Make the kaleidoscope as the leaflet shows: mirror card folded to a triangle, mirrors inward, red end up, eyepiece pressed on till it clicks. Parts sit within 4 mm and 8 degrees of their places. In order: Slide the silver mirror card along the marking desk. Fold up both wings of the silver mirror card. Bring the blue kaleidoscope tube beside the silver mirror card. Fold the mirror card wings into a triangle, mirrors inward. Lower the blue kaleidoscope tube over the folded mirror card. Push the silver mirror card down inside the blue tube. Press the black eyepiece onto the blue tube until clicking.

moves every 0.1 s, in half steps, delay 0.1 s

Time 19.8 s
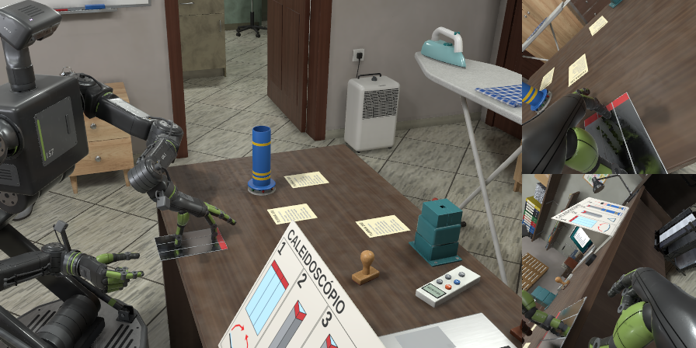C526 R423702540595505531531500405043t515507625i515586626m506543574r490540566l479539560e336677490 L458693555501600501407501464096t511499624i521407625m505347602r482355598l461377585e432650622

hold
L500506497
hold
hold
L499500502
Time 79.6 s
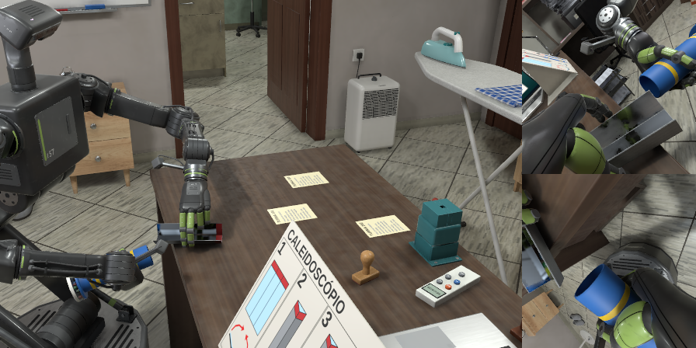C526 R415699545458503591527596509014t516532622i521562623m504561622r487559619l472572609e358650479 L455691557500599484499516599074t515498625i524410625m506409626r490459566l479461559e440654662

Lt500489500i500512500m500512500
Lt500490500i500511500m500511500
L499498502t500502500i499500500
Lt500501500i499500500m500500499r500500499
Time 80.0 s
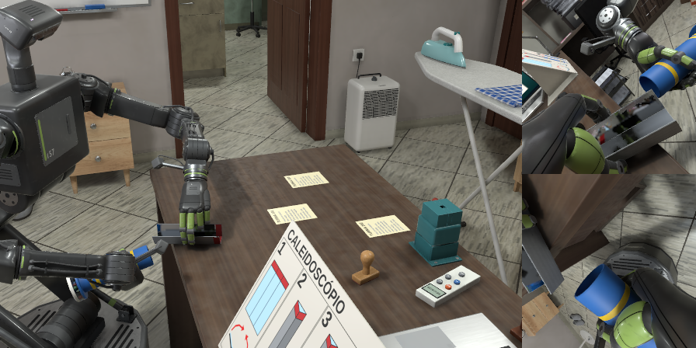C526 R415699545458503591527596509014t516532622i521562623m504561622r487559619l472572609e358650479 L455691557500599484499516599049t515487625i524423626m506423626r490459566l479461559e440654662

Lt500496499i500503499m500502499r500500497l500500498
hold
L499500502i500503500r500500497l500500497
L497500503t500497500i500503500m500503500r499500497
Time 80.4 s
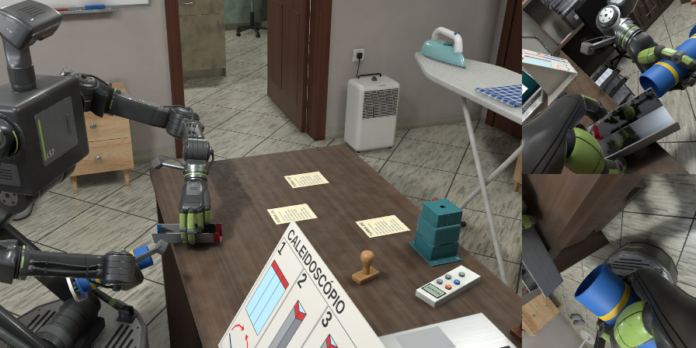C526 R415699545458503591527596509014t516532622i521562623m504561622r487559619l472572609e358650479 L455691557500599484499516599044t515485624i524426625m506426625r491459564l479461558e440654662

Rt503520493r501497499l501497500 L498500506l500499498
L499498507t500497500m500503500r500499499
L499498507t500496500i500502500r500499499
L500498510i500502500m500503500
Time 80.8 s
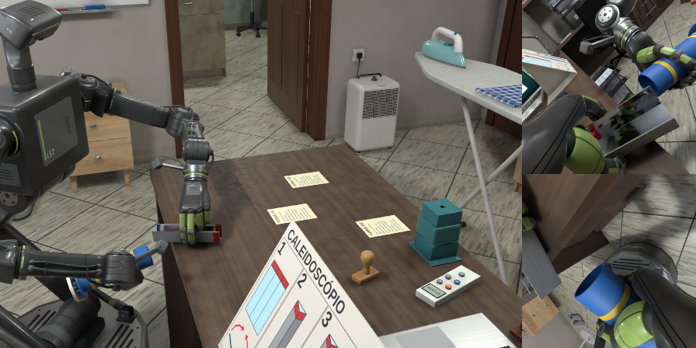C526 R415699545458503591527596509014t516533622i521562623m504561622r488559619l472572609e358650479 L455691558500599484499516599041t515483624i524428625m506428625r490459561l478460555e439654663

L500498510t500496500i500502500
L498498509i500502500
L497498507i500502500
L498500506t500498499r500500501l501500501
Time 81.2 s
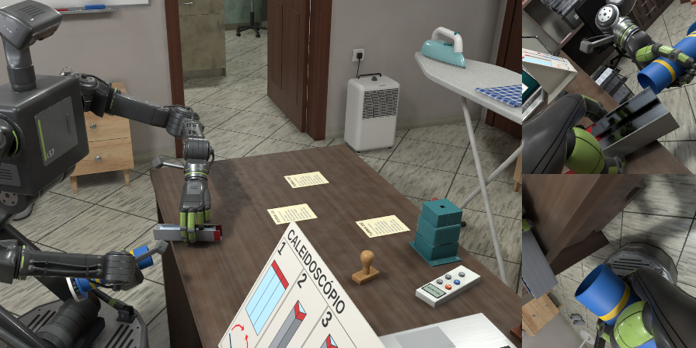C526 R415699545458503591527596509014t516533622i521562623m504561622r488559619l472572609e358650479 L455691559500599484499516599037t515482624i524430625m506429625r490459561l478460555e439654664

L499500504t500499500i500501500
Lr500501502l500501502
L500498500500496500500
L500498497500492500500r500500502
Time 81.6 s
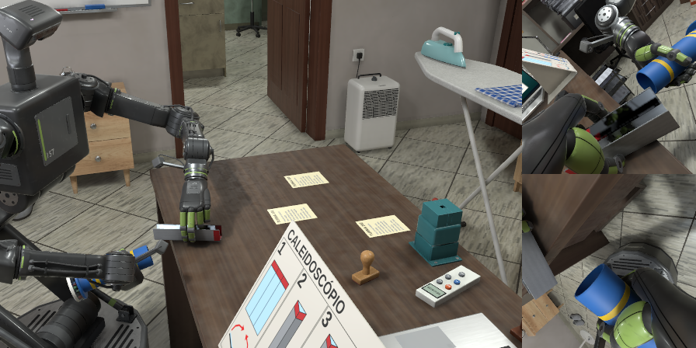C526 R415699545458503591527596509014t516533622i521562623m504561622r488559619l472572609e358650479 L454691560500599484499516599037t515481624i524430625m506429625r490459562l479460556e439654665

L499498492500490500500
L501500486500484500500t500499500r500500501l501500501
L501500483500480500500
L501500483500480500500t500499500
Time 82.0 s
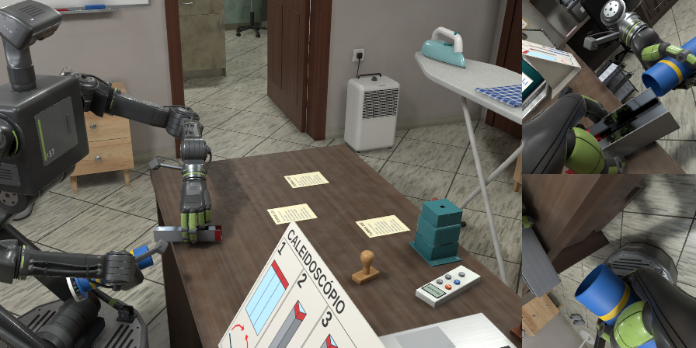C526 R415699545458503591527596509014t516533622i521562623m504561622r488559619l472572609e358650479 L455691558501599485490515598038t515482625i524430625m506430625r490459564l478461557e439654663

L501500483500480500500
L502500481500480500500
L501500483500482500500r500500501
L500500490500486500500
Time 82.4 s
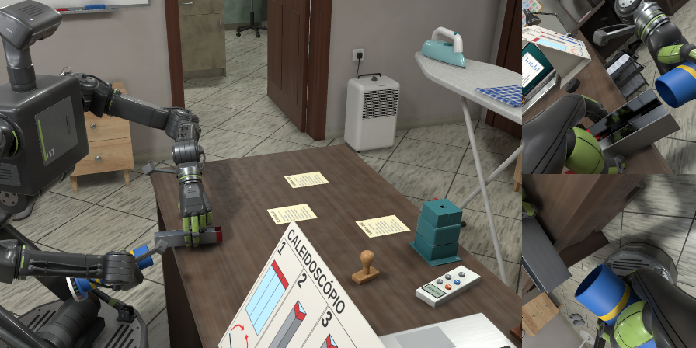C526 R415699545458503591527596509014t516533622i521562623m504561622r488559619l472572609e358650479 L456691554503599486475514596038t515483625i524430625m506430625r490460564l479461558e439655659

L499498494500492500500
hold
hold
hold
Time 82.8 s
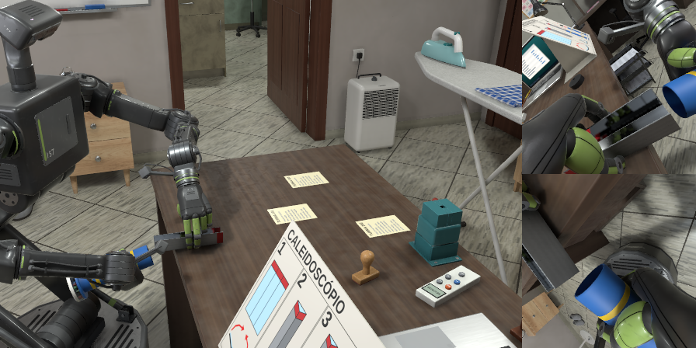C526 R415699545458503591527596509014t516533622i521562623m504561622r488559619l472572609e358650479 L456691552504599487469514594038t515483625i524430625m506430625r490460565l479461558e439655657

L499500502503500500500
L499500502504500501500
hold
hold
Li497507500m497508500
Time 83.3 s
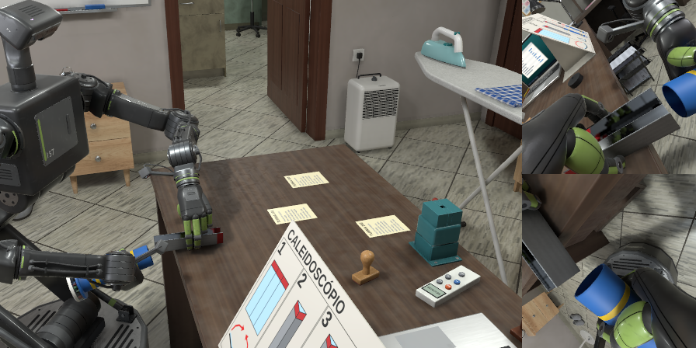C526 R415699545458503591527596509014t516533622i521562623m504561622r488559619l472572609e358650479 L456691552503599489469512594038t515483625i524430625m506430625r490460565l479461558e440654656

Li496506500
Li496506500
Li497507500m499502500
Li499507500
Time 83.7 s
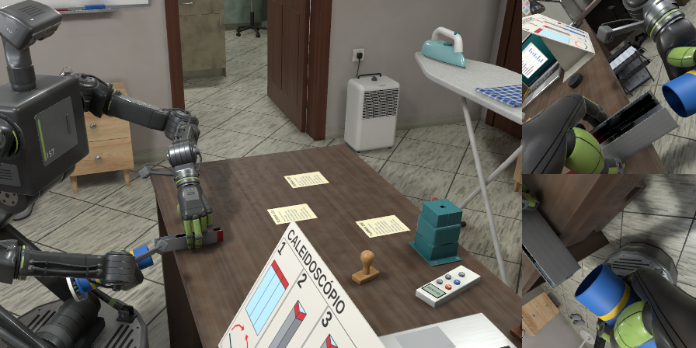C526 R415699545458503591527596509014t516533622i521562623m504561622r488559619l472572609e358650479 L456691552503599489469512594034t515484625i520435626m503435626r490460565l479461558e440654656

Li501508498
Li503507498m500504500
hold
hold
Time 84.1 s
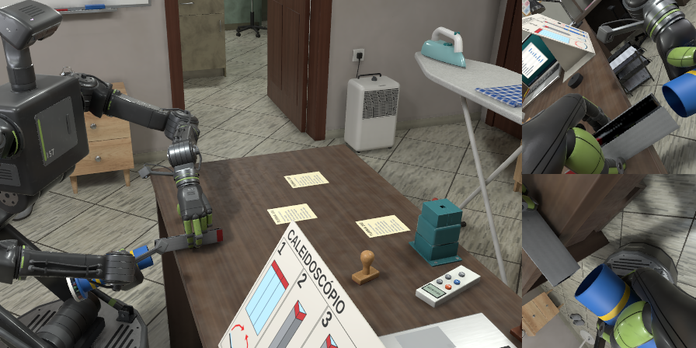C526 R415699545458503591527596509014t516533622i521562623m504561622r488559619l472572609e358650479 L456691552503599489469512594032t515485625i520438626m503437626r490460565l479461558e440654656

hold
Li499502500m502503499
Li499504499m502506497
Li499505499m502508496
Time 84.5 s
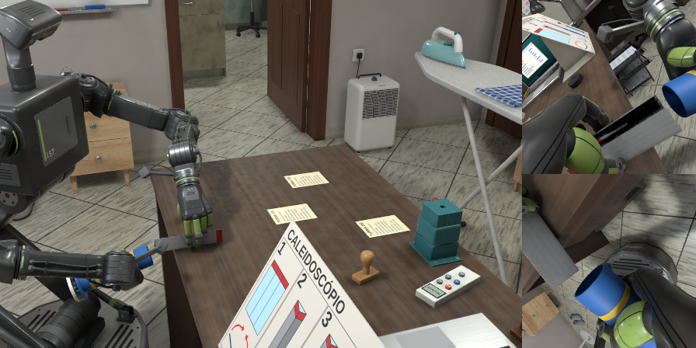C526 R415699545458503591527596509014t516533622i521562623m504561622r488559619l472572609e358650479 L456691552503599489469512594032t515485625i521439626m503438627r490460565l479461558e440654656

Li499507498m501509496
Li499506498m500508496
Li500504498
hold
